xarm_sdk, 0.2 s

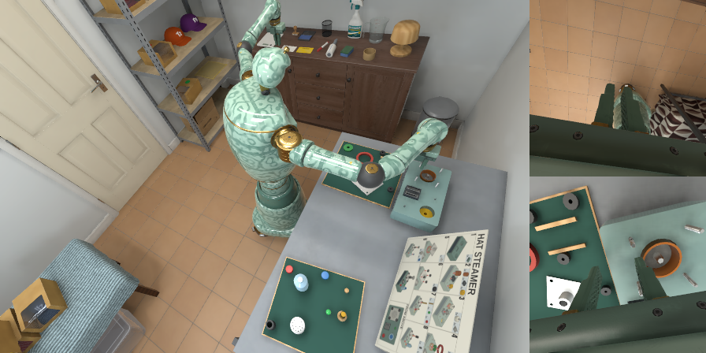R 546 -429 115, 1 0 -100, 64 -77 0, 46. L 364 659 233, -1 0 -100, 62 -78 -1, 11. Base. Camera -110 -863 1072, 4 58 -81, 92 -34 -19
right.set_servo_cartesian([546.3, -429.0, 115.5, 179.8, -0.5, 39.8])
right.set_gripper_position(354)
left.set_servo_cartesian([364.2, 659.2, 233.2, -179.5, 0.3, 38.4])
left.set_gripper_position(83)
base.move(0.0, 0.0, 0.0)

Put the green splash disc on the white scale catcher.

right.set_servo_cartesian([521.4, -380.8, 108.8, 180.3, -0.1, 39.8])
right.set_gripper_position(455)
left.set_servo_cartesian([364.1, 659.4, 233.2, -179.5, 0.3, 38.4])
